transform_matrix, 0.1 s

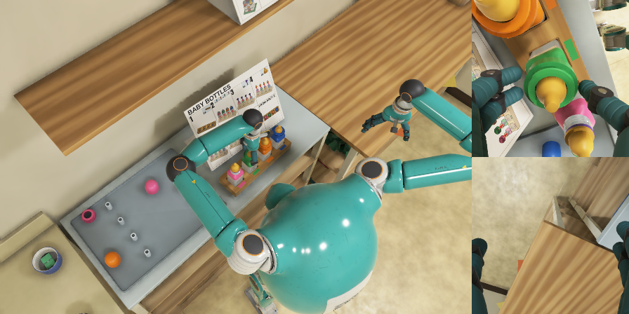R 150 -429 281, 0 0 -100, 75 66 0, 126, tips 0 -75 146, 12 74 147, -12 74 147. L 389 -15 133, -2 0 -100, -96 28 2, 57, tips 0 37 145, 12 -37 147, -12 -36 147. Base. Camera -221 445 1453, 41 -27 -87, -52 -85 2
right matrix: -0.661 0.750 0.004 0.150 0.750 0.661 -0.004 -0.429 -0.006 0.000 -1.000 0.281; gripper: 0.126; thumb: 0.000 -0.075 0.146; index: 0.012 0.074 0.147; middle: -0.012 0.074 0.147
left matrix: -0.285 -0.958 -0.018 0.389 -0.959 0.285 -0.004 -0.015 0.009 0.016 -1.000 0.133; gripper: 0.057; thumb: 0.000 0.037 0.145; index: 0.012 -0.037 0.147; middle: -0.012 -0.036 0.147
base: 0.000 0.000 0.000

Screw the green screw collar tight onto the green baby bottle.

right matrix: -0.661 0.750 0.004 0.151 0.750 0.661 -0.004 -0.429 -0.006 0.000 -1.000 0.281
left matrix: 0.216 -0.976 -0.020 0.390 -0.976 -0.216 -0.006 -0.016 0.001 0.021 -1.000 0.133
